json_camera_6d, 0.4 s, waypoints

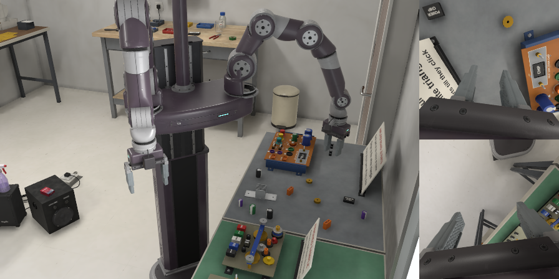R -185 133 1218, 1 88 48, 91 -20 35, 94. L 489 42 1605, 1 87 48, -65 -36 66, 41. Base. Camera 938, -1 -88 -47
{"right": {"position": [-0.185, 0.133, 1.218], "rotation": [-0.404, -0.430, 0.807, 0.915, -0.203, 0.350], "gripper": 0.094}, "left": {"position": [0.489, 0.042, 1.605], "rotation": [-0.756, 0.324, -0.569, -0.655, -0.360, 0.664], "gripper": 0.041}, "base": [0.000, 0.000, 0.000]}

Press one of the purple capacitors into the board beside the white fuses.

{"right": {"position": [-0.185, 0.134, 1.218], "rotation": [-0.404, -0.430, 0.808, 0.915, -0.204, 0.349], "gripper": 0.094}, "left": {"position": [0.519, 0.141, 1.505], "rotation": [-0.661, 0.365, -0.656, -0.750, -0.308, 0.585], "gripper": 0.041}, "base": [0.000, 0.000, 0.000]}
